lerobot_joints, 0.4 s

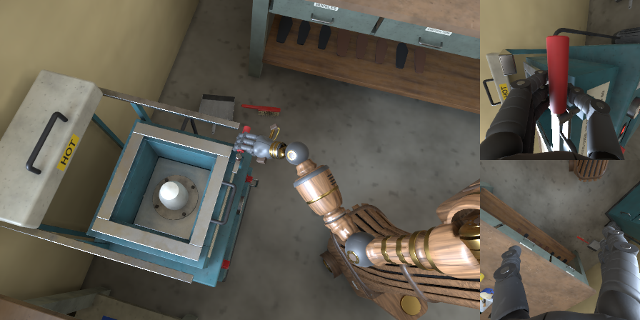R joints -6 144 118 -42 62 109, 436 -369 1299, 0 0 -100, 0 100 0, 126, tips 0 -75 145, 23 74 147, 0 74 147, -23 74 147. L joints 6 17 91 -22 -53 49, 636 471 938, 67 51 -55, -44 -33 -84, 6, tips 0 13 145, 23 -13 149, 0 -10 148, -23 -8 147. Torso joints 879. Camera 290 682 1962, 27 -17 -95, -49 -87 1
{"right_j1.pos": -6.4, "right_j2.pos": 143.6, "right_j3.pos": 118.2, "right_j4.pos": -42.1, "right_j5.pos": 61.6, "right_j6.pos": 108.6, "right_grip.pos": 100, "right_thumb_x.pos": 0.0, "right_thumb_y.pos": -75.3, "right_thumb_z.pos": 145.1, "right_index_x.pos": 23.0, "right_index_y.pos": 73.6, "right_index_z.pos": 146.7, "right_middle_x.pos": 0.0, "right_middle_y.pos": 73.6, "right_middle_z.pos": 146.7, "right_ring_x.pos": -23.0, "right_ring_y.pos": 73.6, "right_ring_z.pos": 146.7, "left_j1.pos": 6.0, "left_j2.pos": 17.4, "left_j3.pos": 90.9, "left_j4.pos": -22.1, "left_j5.pos": -53.4, "left_j6.pos": 48.8, "left_grip.pos": 5, "left_thumb_x.pos": 0.0, "left_thumb_y.pos": 13.5, "left_thumb_z.pos": 145.3, "left_index_x.pos": 23.0, "left_index_y.pos": -12.8, "left_index_z.pos": 148.9, "left_middle_x.pos": 0.0, "left_middle_y.pos": -10.3, "left_middle_z.pos": 147.5, "left_ring_x.pos": -23.0, "left_ring_y.pos": -8.3, "left_ring_z.pos": 146.9, "t1.pos": 879.2}

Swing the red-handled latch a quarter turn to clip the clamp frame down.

{"right_j1.pos": -6.3, "right_j2.pos": 143.3, "right_j3.pos": 118.2, "right_j4.pos": -42.4, "right_j5.pos": 61.8, "right_j6.pos": 108.7, "right_grip.pos": 100, "right_thumb_x.pos": 0.0, "right_thumb_y.pos": -75.3, "right_thumb_z.pos": 145.1, "right_index_x.pos": 23.0, "right_index_y.pos": 73.6, "right_index_z.pos": 146.8, "right_middle_x.pos": 0.0, "right_middle_y.pos": 73.6, "right_middle_z.pos": 146.8, "right_ring_x.pos": -23.0, "right_ring_y.pos": 73.6, "right_ring_z.pos": 146.8, "left_j1.pos": -2.4, "left_j2.pos": 27.0, "left_j3.pos": 96.9, "left_j4.pos": 2.9, "left_j5.pos": -41.0, "left_j6.pos": 27.5, "left_grip.pos": 0, "left_thumb_x.pos": 0.0, "left_thumb_y.pos": -12.4, "left_thumb_z.pos": 131.5, "left_index_x.pos": 23.0, "left_index_y.pos": 5.1, "left_index_z.pos": 140.3, "left_middle_x.pos": 0.0, "left_middle_y.pos": 5.0, "left_middle_z.pos": 140.6, "left_ring_x.pos": -23.0, "left_ring_y.pos": 5.1, "left_ring_z.pos": 140.3, "t1.pos": 879.3}
